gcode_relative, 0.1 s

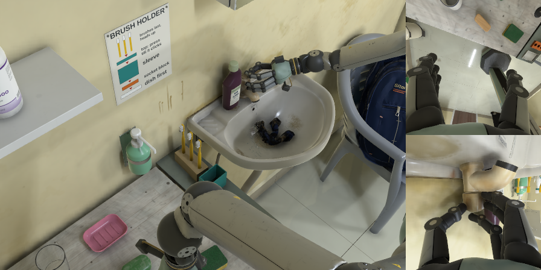R 725 -378 175, 79 54 -31, -56 83 1, 31, tips 0 -22 143, 23 23 147, 0 27 147, -23 -5 141. L 458 444 340, 0 0 -100, 0 -100 0, 126, tips 0 76 145, 23 -74 147, 0 -74 147, -23 -74 147. Base. Camera 232 756 1259, 34 -57 -75, -85 -53 1

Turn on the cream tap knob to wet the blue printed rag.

T1 G91 G1 X0.6 Y0.7 Z-0.1 A0.2 B0.0 C1.8 S16.2
T1 M100 (thumb) 0.0 -4.2 1.9
T1 M100 (index) 0.0 1.9 1.0
T1 M100 (middle) 0.0 2.2 0.9
T1 M100 (ring) 0.0 1.9 1.3
